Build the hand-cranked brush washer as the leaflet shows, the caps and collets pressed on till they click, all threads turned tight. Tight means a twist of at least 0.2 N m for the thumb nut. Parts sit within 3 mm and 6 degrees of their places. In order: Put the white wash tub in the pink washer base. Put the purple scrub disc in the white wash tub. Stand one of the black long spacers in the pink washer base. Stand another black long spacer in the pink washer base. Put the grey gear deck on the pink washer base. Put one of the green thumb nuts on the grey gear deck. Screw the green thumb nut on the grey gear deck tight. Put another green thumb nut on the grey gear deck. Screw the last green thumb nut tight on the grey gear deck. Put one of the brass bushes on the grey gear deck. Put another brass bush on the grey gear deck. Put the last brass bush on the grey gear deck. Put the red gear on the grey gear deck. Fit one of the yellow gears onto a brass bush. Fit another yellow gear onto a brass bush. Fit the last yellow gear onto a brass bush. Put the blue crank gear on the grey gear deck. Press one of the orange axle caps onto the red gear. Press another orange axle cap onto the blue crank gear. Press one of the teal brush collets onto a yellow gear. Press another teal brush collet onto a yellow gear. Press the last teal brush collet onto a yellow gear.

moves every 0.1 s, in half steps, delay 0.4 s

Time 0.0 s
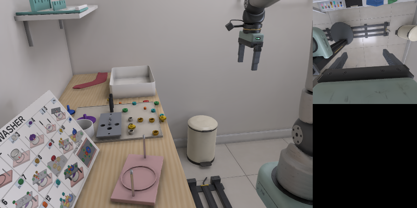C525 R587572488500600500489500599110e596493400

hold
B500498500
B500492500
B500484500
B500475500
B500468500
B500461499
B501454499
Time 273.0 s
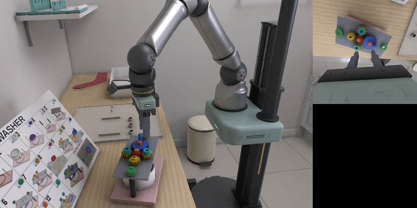C525 R485601416499600500472500596039e531509486

R482518607500472500500
R482516604500472500500
R482516604501470499500
R482516607503470500500
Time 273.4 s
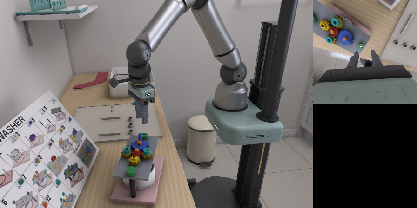C525 R481604440500600500450500587039e534504500

R482516607501470501500
R482518607500470500500
R482518607500470500500e502502551
R482516607500470500500
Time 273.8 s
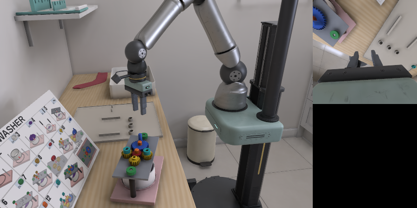C525 R477608463500600500432500573039e537501511

R484516605500470500500
R482518604501470499500
R482516607501470501500
R482516607501470501500
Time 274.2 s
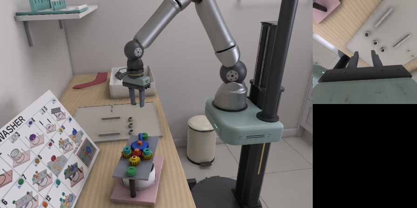C525 R473612487500600500417500555039e539501522

R482516607500470500500
R481518605500470500500
R482518607500470500500
R482520604501470501500e495530561
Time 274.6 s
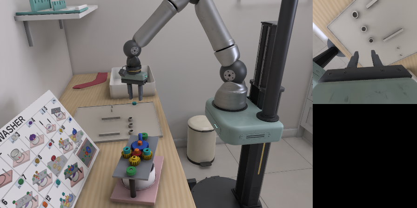C525 R470615511500600500406500534039e539502532

R483530600501472501500
R486540591500472500500
R491552557500478500500
R495560523501486501500
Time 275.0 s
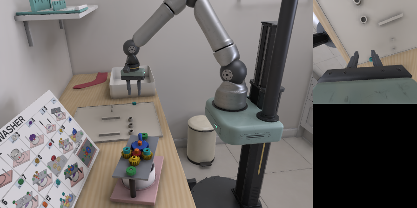C525 R466619535500600499401500512039e538507545

R499552504
R500536500
R501518499
hold
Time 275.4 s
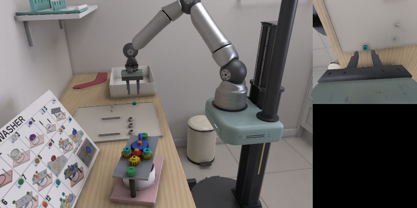C525 R463628554500600499400500491039e536515557

hold
hold
R499510501
R499522501
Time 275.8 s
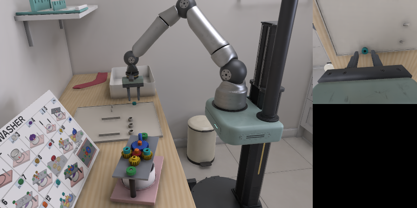C525 R463637555500600500401500489039e532519559

R500526500
R501522499
R500512500
hold
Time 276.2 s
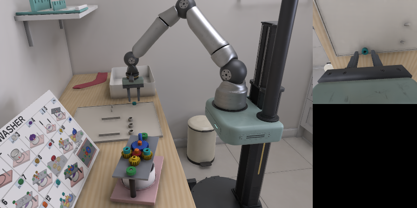C525 R463638555500600500401500489039e532520559

R500500500
R500500500500500500462
hold
hold
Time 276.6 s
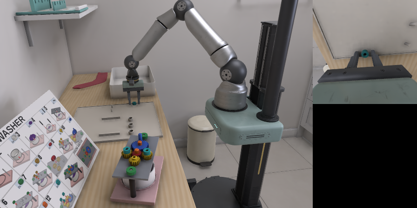C525 R463642555500600500401500489039e529522560

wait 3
R500472500
R500444497
R502428483
R505424466
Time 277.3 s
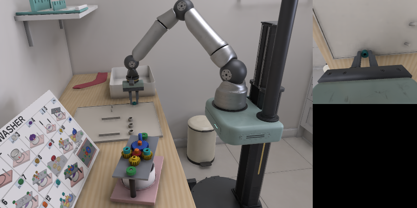C525 R463642555500600500401500489022e529522560

R506438438
R508458412499502499500e510472460
R511474398e503478459
R511478395500502500500e499480455
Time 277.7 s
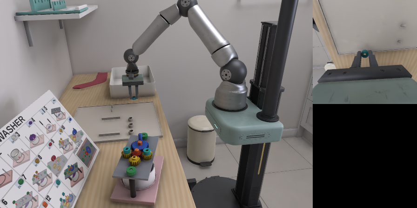C525 R463632553499600500401499489022e534516557

R509482394
R509482396
R509482396
R509482396
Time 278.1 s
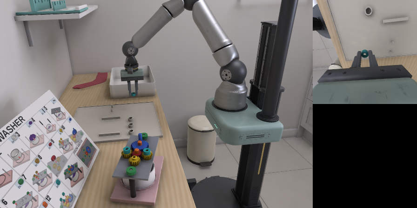C525 R465621535500600500401500490021e537509548

R509480396500502500500
R512480396
R512482396
R509482396499502499500
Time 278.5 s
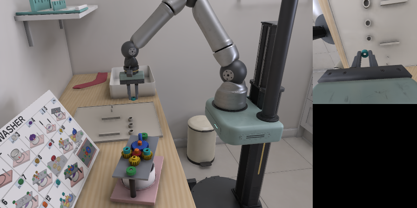C525 R467617512500600500400500490021e536506537

R508480395
R511482395
R511482395e479510461
R509482396500502500500e476512461
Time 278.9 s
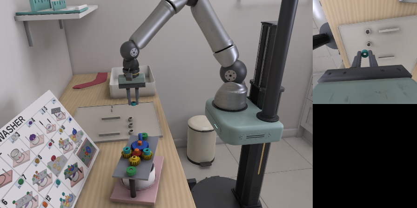C525 R469612488500600500400500491021e534504527

R511482398e477514454
R509482396e479516450
R509480396e477518448
R511480395e477520446
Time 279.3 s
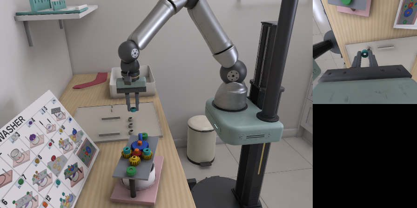C525 R471608465500600500400500492021e530506518

R511482395500502500500e478524441
R511484395e480528437
R509482396e482530434
R509484396499502501500e485534431
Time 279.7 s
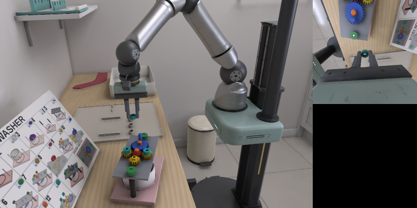C525 R473604442500600500400500493021e525509507

R509496399e485540428
R510510408
R507534440
R502554474
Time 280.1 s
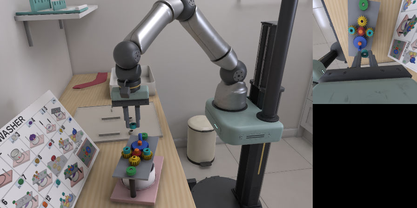C525 R475600418501600501400501494021e520515492

R498550496
R500534500
R500516500
hold
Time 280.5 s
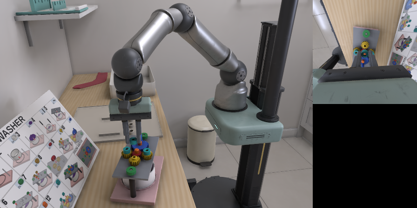C525 R477602399500600500400500495021e517524478

hold
hold
R500504503
R500508503
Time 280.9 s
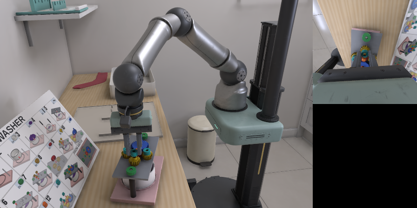C525 R477610398500600500400500495021e515527477

R500508503
R501508501
R500508500
R500508500
R500510500
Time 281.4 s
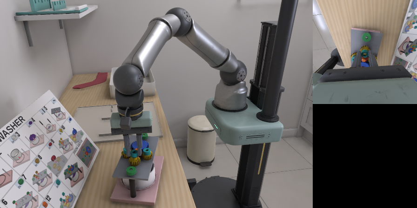C525 R477611398500600500400500495021e515527477

R500512500
R500516500
R500514500
R500514500
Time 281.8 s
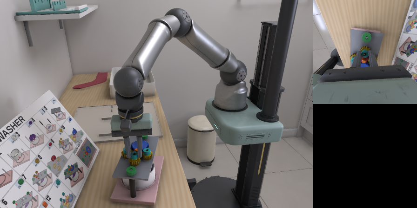C525 R477613399500600500400500495021e514527477

R500520500
R500524500
R500526500
R500528500
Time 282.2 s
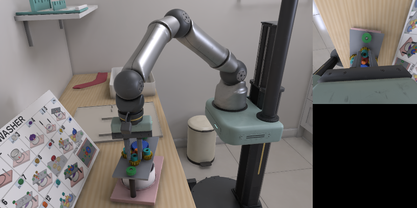C525 R477615399500600500400500495021e514528476

hold
hold
hold
R500508500
R500496500
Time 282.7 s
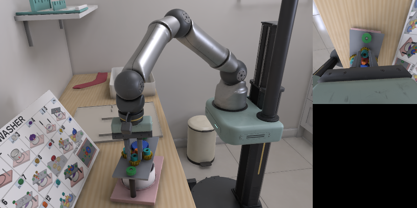C525 R477615398499600499400499495022e514528476

R500494500
hold
hold
hold
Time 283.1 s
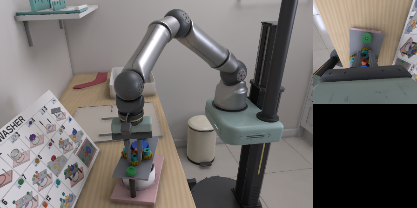C525 R477615398500600500400500495021e514528476

R500502500
R500504500
R500504500
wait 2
R500500500500500500510
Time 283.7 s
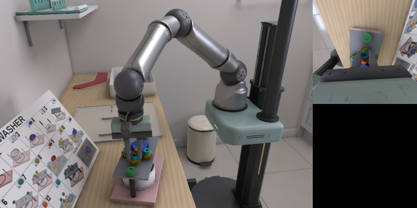C525 R477615398500600500400500495021e514528476

R500500500500500500509
hold
hold
hold
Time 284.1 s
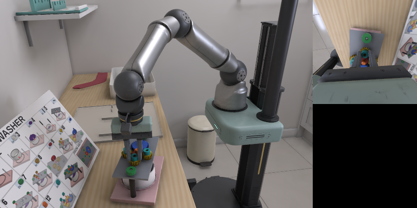C525 R477615398500600500400500495022e514528476

hold
R504478504
R509452508
R519438521
R529438533e525454540
R540440545
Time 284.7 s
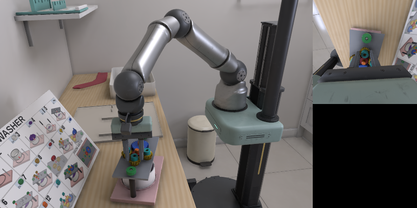C525 R477615399500600500400500495030e514528476

R547446552
R546456551
R538464544
R529476533
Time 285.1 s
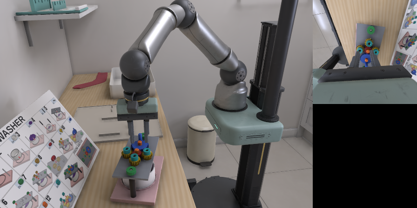C525 R482601404500600500400500495030e519520482

R523482525
R512490514
hold
hold
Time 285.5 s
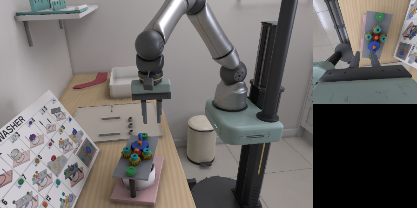C525 R492592415499600500400499495030e529508492

hold
hold
hold
hold
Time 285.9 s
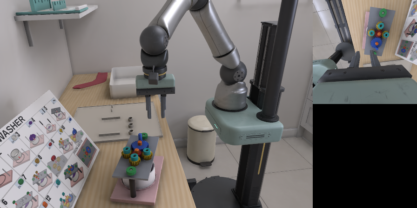C525 R494590417500600500400500495030e532505495

hold
hold
hold
hold
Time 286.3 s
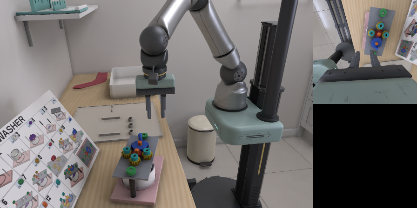C525 R494590417500600500400500495030e532506495

hold
hold
hold
hold
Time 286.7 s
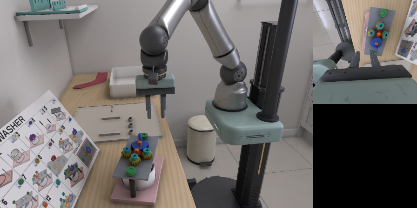C525 R494590417500600500400500495030e532506495

done
